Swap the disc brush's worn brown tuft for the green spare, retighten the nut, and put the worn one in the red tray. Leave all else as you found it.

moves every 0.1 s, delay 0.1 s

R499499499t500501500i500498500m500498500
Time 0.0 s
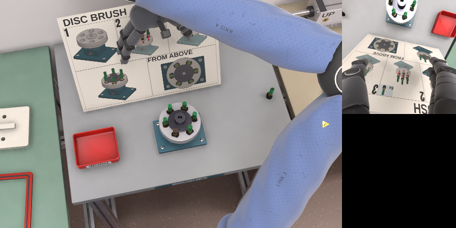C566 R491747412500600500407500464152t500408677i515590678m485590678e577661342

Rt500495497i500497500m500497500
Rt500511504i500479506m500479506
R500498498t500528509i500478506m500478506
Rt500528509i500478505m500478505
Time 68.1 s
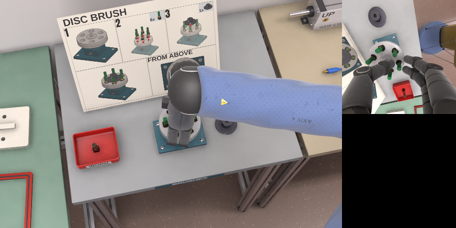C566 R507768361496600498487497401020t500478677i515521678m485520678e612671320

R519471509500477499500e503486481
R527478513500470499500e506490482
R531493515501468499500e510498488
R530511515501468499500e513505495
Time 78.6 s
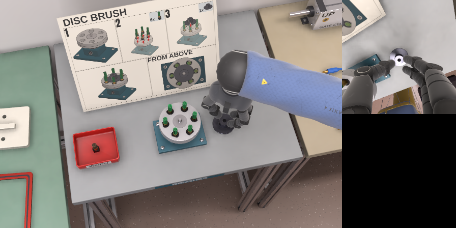C566 R539787378500600500595500469019t500479677i515520678m485520678e628679317

R500509499
R500510499
R499506499
R499502499
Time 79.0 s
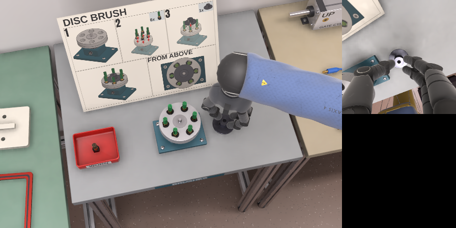C566 R539790378500600500595500469019t500479677i515520678m485520678e628680318

hold
hold
Rt500504500i500495500m500495500
Rt500505500
Rt500505500i500494500m500494500
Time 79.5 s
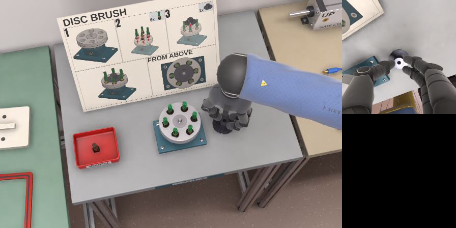C566 R539791378500600500595500469017t500480677i515519678m485519678e628681318

Rt500505500i500494500m500494500
Rt500506500i500494500m500494500
Ri500499499m500499499
Rt500506500
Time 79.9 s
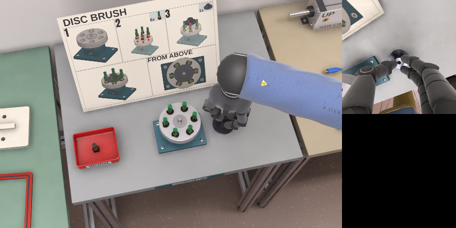C566 R539791378500600500595500469007t500485677i515514679m485514679e628681318

Rt500503498i500495498m500496498
Rt500505497i500492498m500492498
Rt500508496i500489497m500489497
Rt500510495i500489496m500489496
hold
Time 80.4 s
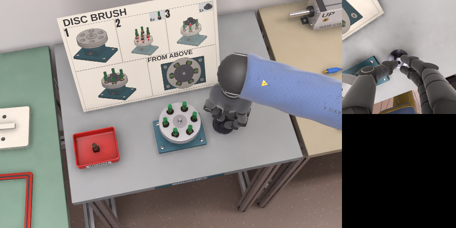C566 R540791378500600500595500469004t500486677i515513679m485513679e628681318

Rm500490496
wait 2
R499499499
R499498499
R499497499
R499495499
R499492498
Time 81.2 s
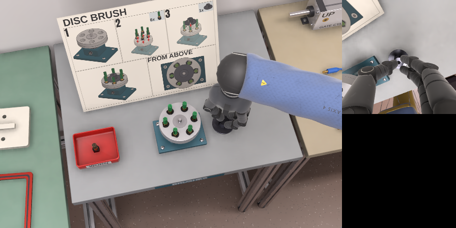C566 R539791378500600500595500469004t500486677i515512679m485513679e628681318

R499490498e500496496
R499488499
R499485499
R499482499
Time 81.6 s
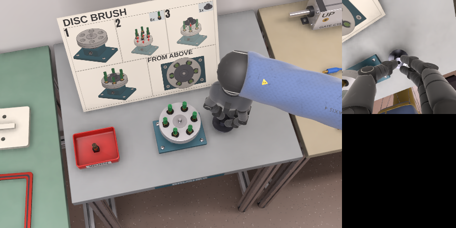C566 R539787378500600500595500469004t500486677i515512679m485513679e628679316

R499482499
R499488499
R499495499
hold
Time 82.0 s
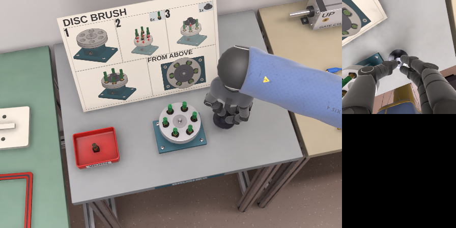C566 R539781378500600500595500469004t500486677i515512679m485513679e627676314

hold
R496489498501493500500
R492478497501484500500e492488493
R487465496500475500500e485480489
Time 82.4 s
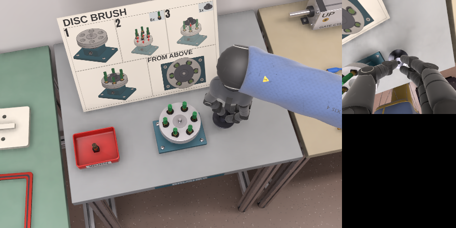C566 R538779378500600500597500476004t500486677i515512679m485513679e627676314

R483456495500467500500e480475486
R481451495500462500500e478473484
R478451495500460500500e475473484
R471465493500459500500e472477491
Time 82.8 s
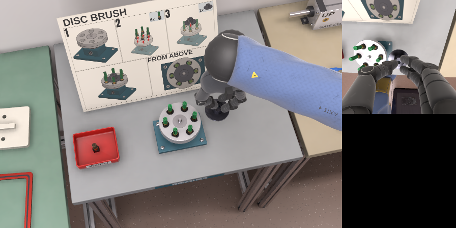C566 R531760376500600500596500527004t500486677i515512679m485513679e619665307

R463482491500459500500e471482498
R458497490500462500500
R458506490500466500500
R468508492500474500500
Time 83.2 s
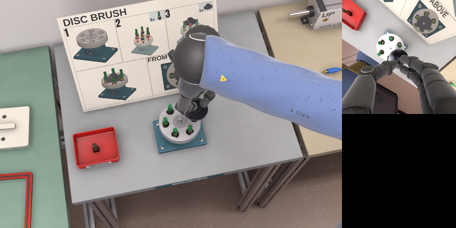C566 R515754373501600500564499577004t500486677i515512679m485513679e606656305

R478504493500483501500e492504512
R489501495500491501500e500507510
R497500498
hold
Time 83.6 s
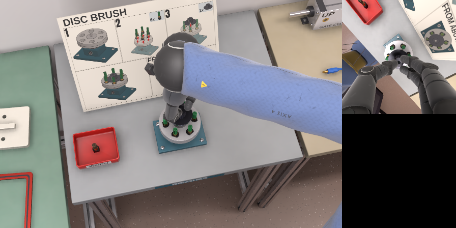C566 R507756371501600500545499589004t500486677i515512679m485513679e600655309

hold
R499504499
R499510499
R500514499
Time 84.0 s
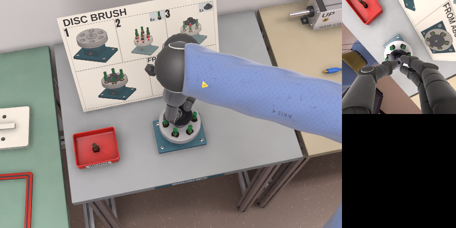C566 R507758371500600500545500589004t500486677i515512679m485513679e600656310

R500514499
R499511498
R499508498
R499506499
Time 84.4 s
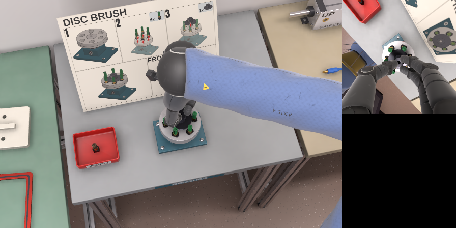C566 R507764371500600500545500589004t500486677i515512679m485513679e601659313

R499505499
hold
hold
R499501499t500518492i500485494m500485494
R499501499500502500500t500527486i500478490m500478490
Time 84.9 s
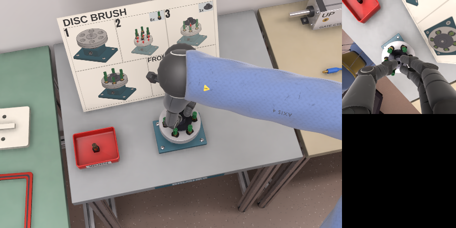C566 R507766371500600500545500589004t500486677i515512679m485512678e602660314

R499501498500512500500t500530484i500476488m500476488
R498502498500523500500e502505505
R498502498500535500500
R498502498500543500500
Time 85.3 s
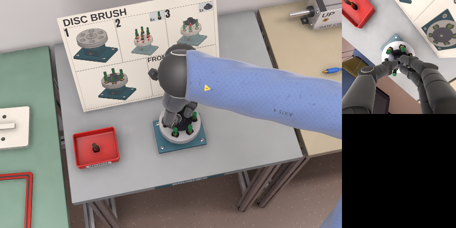C566 R507766371500600500560500580004t500486677i515512679m485512679e602661315

R498502499500547500500e505510511
R498502499500548500500
R498502499500547500500e505510510
R498502499500547501500
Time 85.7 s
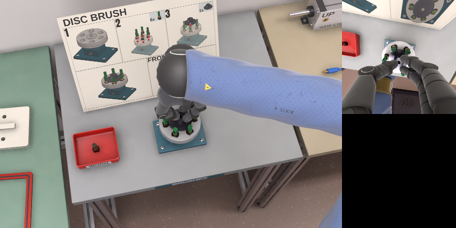C566 R507766371501600500597499523004t500486677i515512679m485513679e604664318

R498502500500548501500e506511509
R498502500500548500500
R498502500500547500500
R498502500500547500500e506510508
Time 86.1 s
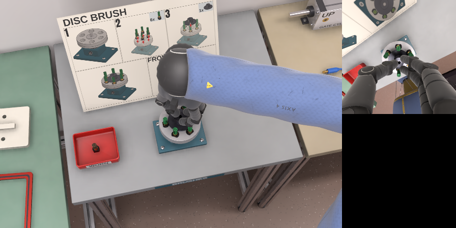C566 R507766370501600500589500453004t500486677i515512679m485513679e605667321

R498502500501548500500
R498502500501548500500e506510507
R499502500501547501500
R499502500501547501500e506510507
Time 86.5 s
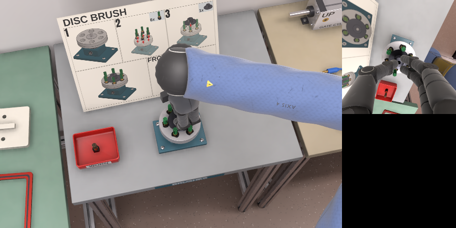C566 R507766370501600500536500407004t500487677i515513679m485513679e606670324

R499502500500546500500
R499502500500544500500e501499499
R499502500501544500500e500494493
R499502500501546499500
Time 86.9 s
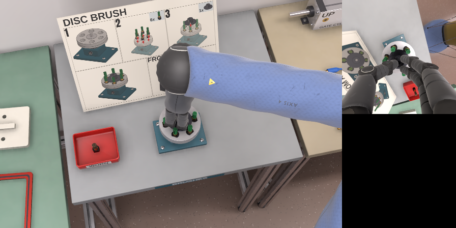C566 R507766370500600499469499405004t500487677i515513679m485513679e607671325

R500502500501548499500e503507505
R500502500501548500500
R500502500501547500500e503504503
R500502500500546499500e498493495
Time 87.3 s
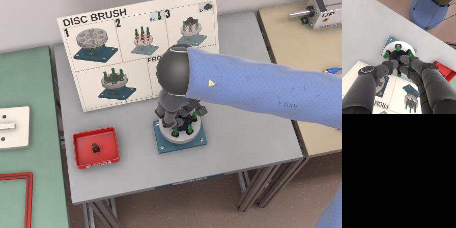C566 R507766370500600500414500448004t500487677i515512679m485513679e607673326

R500502499500545499500e498495496
R500502499501545499500
R500502499501546499500e503508506
R500502499500546499500
